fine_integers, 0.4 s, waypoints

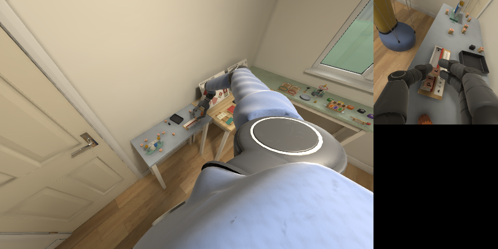R 660 -702 75, -2 75 -66, 95 22 21, 13, tips 0 -19 176, 15 14 177, -15 19 178. Base. Head -43 49. Camera 114 -65 935, 48 -45 -76, -68 -73 0
65998,-70248,7492,-14560,-20110,-8860,1274,0,-1854,17598,1517,1449,17690,-1517,1890,17802,0,0,0,-7544,8518

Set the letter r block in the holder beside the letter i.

65728,-69912,6804,-14652,-20100,-8569,0,0,-1590,17487,1517,1421,17679,-1517,1421,17658,0,2,-1,-7531,8514
